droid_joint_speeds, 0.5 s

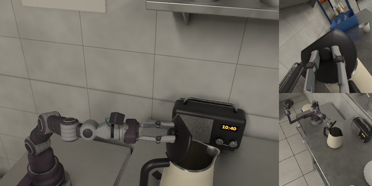R joints 22 33 -18 45 -51 2 35, 448 -67 277, 97 25 -1, 24 -92 -30, 24. Camera 510 -555 675, -23 83 -51, 96 27 1

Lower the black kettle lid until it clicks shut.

[-0.34, 0.15, -0.10, -0.19, 0.44, 0.21, -0.11, 0.76]
